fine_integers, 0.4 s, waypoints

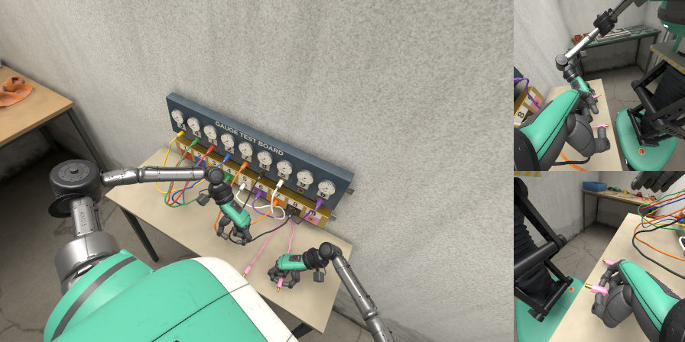R 346 -32 44, -47 -6 -88, -12 99 0, 2, tips 17 35 106, 19 60 107, 7 45 63, -10 42 56, -22 41 51. L 328 154 201, -45 -8 -89, -19 98 0, 15, tips 17 -26 107, 17 -68 108, 6 -43 74, -10 -40 66, -22 -39 59. Base. Camera 45 -27 967, 58 26 -77, 50 -86 8
34616,-3224,4386,1541,-26427,398,222,1711,3518,10559,1868,5994,10724,653,4484,6251,-1015,4238,5603,-2175,4150,5091,32800,15443,20076,2511,-26536,551,1517,1723,-2561,10661,1710,-6818,10761,614,-4339,7405,-985,-4048,6610,-2151,-3921,5926,0,0,0

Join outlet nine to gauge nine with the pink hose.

34558,-5748,4982,1772,-26412,457,0,1890,4613,9974,2031,4957,10206,655,4457,6261,-1051,4204,5585,-2133,4152,5084,32787,15439,20083,2509,-26540,545,1503,1717,-2582,10660,1728,-6863,10762,583,-4309,7354,-988,-4072,6551,-2091,-3911,5841,-2,1,1
